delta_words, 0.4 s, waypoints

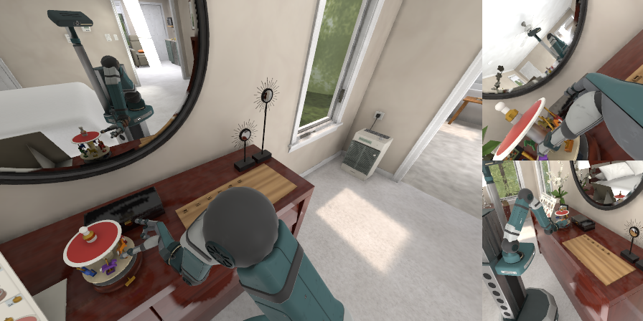R -342 529 300, -99 3 -11, -11 1 99, 69, tips 15 -11 124, 16 104 124, 7 44 74. Base. Camera 675, 0 60 80, 100 0 0

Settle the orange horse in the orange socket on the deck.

R left 17 up 1 near 4 ccw 1 close 23t500516501i499483501m500500500
